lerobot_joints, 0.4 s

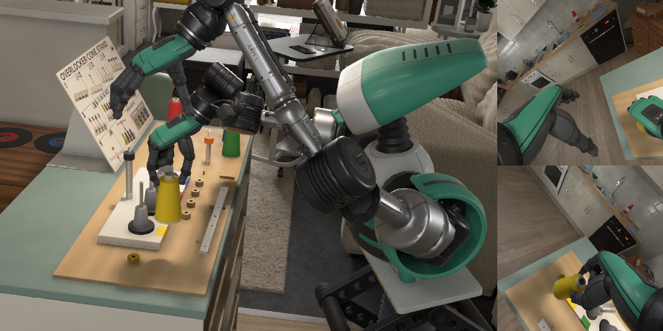R joints 107 18 -60 94 60 -103 57, 551 13 1062, -1 1 -100, 99 13 0, 20, tips 15 22 124, 14 70 125, 6 44 65, -9 40 58, -21 40 53. L joints 136 22 -68 62 76 -106 37, 584 121 1251, 0 0 -100, -100 0 0, 96, tips 15 12 123, 21 -106 124, 4 -106 125, -13 -107 122, -28 -104 102. Torso joints 154. Base. Camera 602 1126 1627, -17 -89 -43, -99 15 8
{"right_j1.pos": 107.1, "right_j2.pos": 18.1, "right_j3.pos": -60.3, "right_j4.pos": 94.1, "right_j5.pos": 60.3, "right_j6.pos": -103.2, "right_j7.pos": 57.5, "right_grip.pos": 20, "right_thumb_x.pos": 15.3, "right_thumb_y.pos": 22.2, "right_thumb_z.pos": 124.0, "right_index_x.pos": 14.3, "right_index_y.pos": 69.8, "right_index_z.pos": 125.3, "right_middle_x.pos": 6.3, "right_middle_y.pos": 43.8, "right_middle_z.pos": 64.9, "right_ring_x.pos": -9.5, "right_ring_y.pos": 40.3, "right_ring_z.pos": 57.9, "right_little_x.pos": -21.3, "right_little_y.pos": 40.2, "right_little_z.pos": 52.6, "left_j1.pos": 136.0, "left_j2.pos": 22.2, "left_j3.pos": -67.5, "left_j4.pos": 62.4, "left_j5.pos": 75.8, "left_j6.pos": -105.6, "left_j7.pos": 37.5, "left_grip.pos": 100, "left_thumb_x.pos": 15.1, "left_thumb_y.pos": 12.0, "left_thumb_z.pos": 123.1, "left_index_x.pos": 21.1, "left_index_y.pos": -105.7, "left_index_z.pos": 124.2, "left_middle_x.pos": 4.0, "left_middle_y.pos": -106.2, "left_middle_z.pos": 125.3, "left_ring_x.pos": -12.5, "left_ring_y.pos": -106.9, "left_ring_z.pos": 121.5, "left_little_x.pos": -28.1, "left_little_y.pos": -104.4, "left_little_z.pos": 102.2, "t1.pos": 153.6, "forward.pos": 0.0, "left.pos": 0.0, "turn_left.pos": 0.0}

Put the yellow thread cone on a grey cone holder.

{"right_j1.pos": 111.9, "right_j2.pos": 21.8, "right_j3.pos": -57.7, "right_j4.pos": 85.3, "right_j5.pos": 61.0, "right_j6.pos": -105.3, "right_j7.pos": 50.6, "right_grip.pos": 5, "right_thumb_x.pos": 16.5, "right_thumb_y.pos": 42.9, "right_thumb_z.pos": 118.4, "right_index_x.pos": 17.7, "right_index_y.pos": 47.9, "right_index_z.pos": 119.1, "right_middle_x.pos": 6.3, "right_middle_y.pos": 44.8, "right_middle_z.pos": 62.5, "right_ring_x.pos": -10.5, "right_ring_y.pos": 41.5, "right_ring_z.pos": 56.7, "right_little_x.pos": -21.0, "right_little_y.pos": 40.5, "right_little_z.pos": 52.1, "left_j1.pos": 136.0, "left_j2.pos": 22.1, "left_j3.pos": -67.5, "left_j4.pos": 62.4, "left_j5.pos": 75.8, "left_j6.pos": -105.6, "left_j7.pos": 37.4, "left_grip.pos": 100, "left_thumb_x.pos": 15.1, "left_thumb_y.pos": 12.0, "left_thumb_z.pos": 123.1, "left_index_x.pos": 21.1, "left_index_y.pos": -105.6, "left_index_z.pos": 124.2, "left_middle_x.pos": 4.0, "left_middle_y.pos": -106.2, "left_middle_z.pos": 125.3, "left_ring_x.pos": -12.5, "left_ring_y.pos": -106.9, "left_ring_z.pos": 121.5, "left_little_x.pos": -28.1, "left_little_y.pos": -104.4, "left_little_z.pos": 102.2, "t1.pos": 153.3, "forward.pos": -0.1, "left.pos": 0.0, "turn_left.pos": 0.0}
